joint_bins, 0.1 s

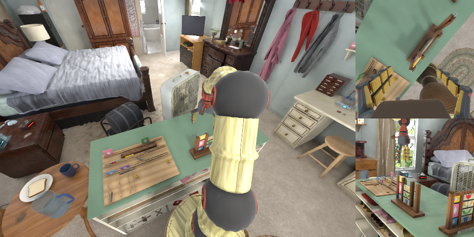R joints 45 3 24 95 0 57 21, 409 -373 323, 1 -1 -100, -91 -41 0, 122. Torso joints 297. Base. Camera 40 136 953, 56 -45 -69, -63 -78 0

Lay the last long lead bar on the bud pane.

121 126 130 132 129 124 105 239 128 128 128 128
